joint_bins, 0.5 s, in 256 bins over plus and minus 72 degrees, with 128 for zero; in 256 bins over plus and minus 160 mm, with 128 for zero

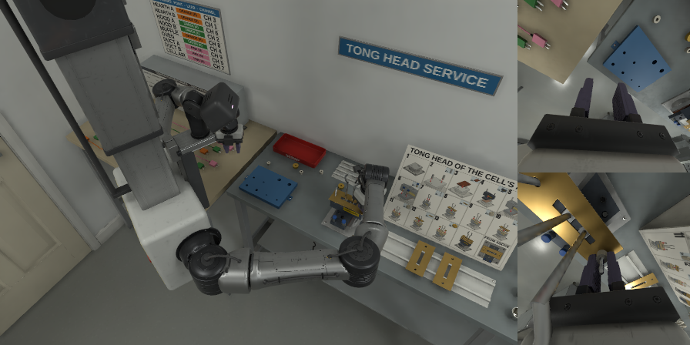R joints 90 33 -95 79 -86 82 -42, 617 -183 135, 0 8 -100, 100 -3 0, 14. L joints 86 68 -76 141 -84 97 -52, 333 273 204, 0 0 -100, 83 -56 0, 34. Torso joints 329. Base. Camera -13 -735 1215, 27 62 -74, 87 -48 -8

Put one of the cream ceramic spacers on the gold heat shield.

128 128 128 128 127 127 128 79 129 125 129 125 130 129 129 92 128 128 128 128
